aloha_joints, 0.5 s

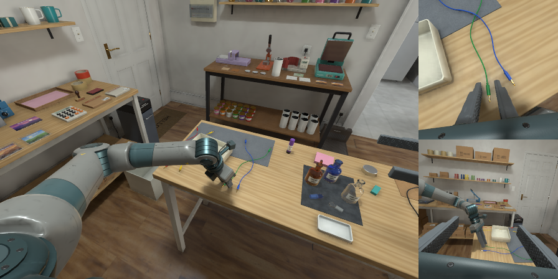R joints 37 32 3 101 -64 87 -39, 587 -212 339, 8 99 -7, 99 -8 -7, 128. L joints 56 44 -71 117 -131 78 46, 612 177 15, 39 -16 -91, -38 -93 0, 28. Torso joints 740. Camera 134 35 626, 72 33 -62, 42 -91 0
[0.985, 0.773, -1.233, 2.033, -2.284, 1.358, 0.798, 0.22, 0.638, 0.557, 0.059, 1.754, -1.120, 1.521, -0.674, 1.00, 0.740]

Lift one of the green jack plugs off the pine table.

[0.986, 0.773, -1.233, 2.034, -2.283, 1.359, 0.798, 0.00, 0.637, 0.557, 0.059, 1.754, -1.120, 1.521, -0.674, 1.00, 0.740]
